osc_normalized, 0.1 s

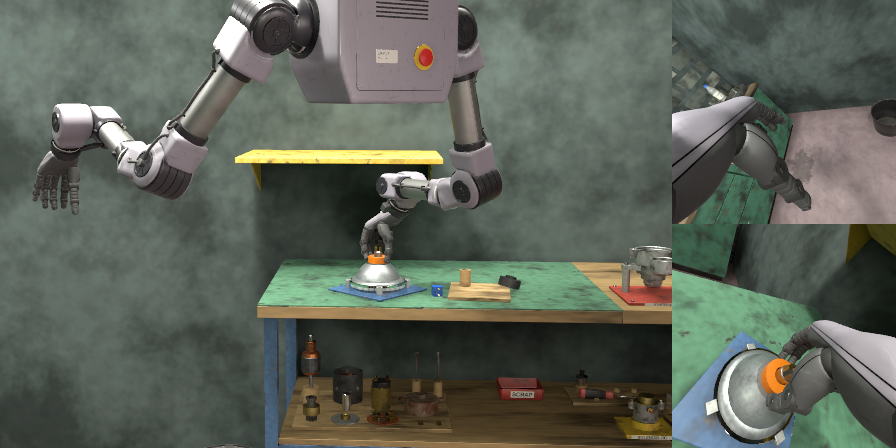R 458 -362 96, 0 -1 -100, 99 14 -1, 51, tips 15 13 124, 23 80 126, 5 79 125, -11 40 66, -27 38 59. L 592 424 273, 0 0 -100, -100 0 0, 96, tips 15 12 123, 26 -105 124, 5 -106 125, -16 -106 122, -40 -102 103. Base. Camera -1390 1046 530, 81 -56 -15, -57 -82 0

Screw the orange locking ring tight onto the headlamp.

[0.000, 0.003, 0.003, 0.000, 0.000, 0.000, 0.02, 0.000, 0.000, 0.000, -0.001, -0.007, 0.000, 0.000, -0.007, 0.000, 0.000, 0.000, 0.000, 0.000, 0.000, 0.000, 0.000, 0.000, 0.000, 0.000, 0.000, 0.000, -1.00, 0.000, 0.000, 0.000, 0.000, 0.000, 0.000, 0.000, 0.000, 0.000, 0.000, 0.000, 0.000, 0.000, 0.000, 0.000, 0.000, 0.000, 0.000]
